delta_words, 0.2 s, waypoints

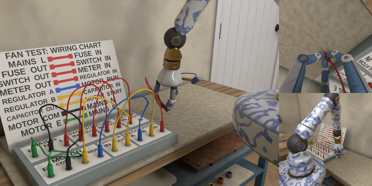R 101 383 938, -7 99 9, -68 2 -73, 10, tips 0 -12 145, 12 5 146, -13 5 146. Base. Camera 461, 0 34 94, 100 0 0

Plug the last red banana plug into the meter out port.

R left 21 up 2 near 32 tipnear 12 cw 5 tipleft 6 close 10t500500500i496500498m504500498 B500500500
